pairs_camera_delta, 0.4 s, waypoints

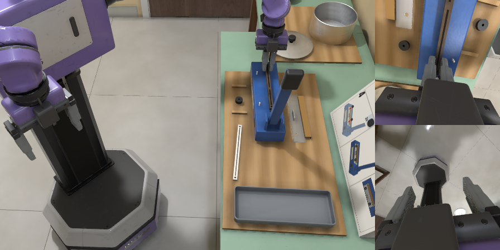R -264 23 744, 3 63 78, -74 54 -41, 94. L 265 -195 1258, 2 75 66, -100 -3 6, 11. Base. Camera 957, -3 -63 -78

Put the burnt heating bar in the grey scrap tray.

R: position x=+0 y=+0 z=+0 | L: position x=-90 y=+57 z=-77 rotation rx=-0.3 ry=-6.7 rz=-8.4 grip=-11 | base forward=+0 left=+0 turn_left=+0.0
